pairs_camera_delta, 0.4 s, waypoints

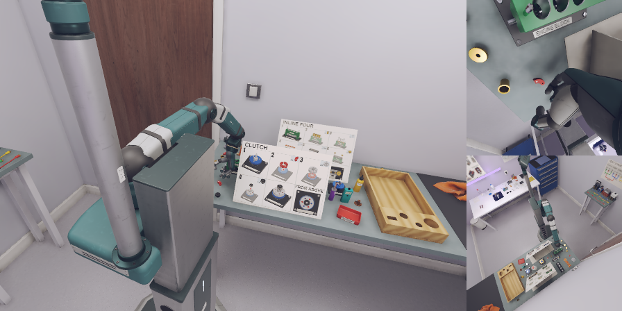R -87 93 1277, -81 58 -7, 55 80 24, 20, tips 17 23 106, 17 71 107, 6 43 74. Base. Camera 859, 6 -83 -55

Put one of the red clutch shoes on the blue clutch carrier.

position x=-1 y=+4 z=+5 rotation rx=-9.3 ry=+23.8 rz=+2.4 thumb thumb_x=+0 thumb_y=+0 thumb_z=+0 index index_x=+0 index_y=+0 index_z=+0 middle middle_x=+0 middle_y=+0 middle_z=+0 | base forward=+0 left=+0 turn_left=+0.0
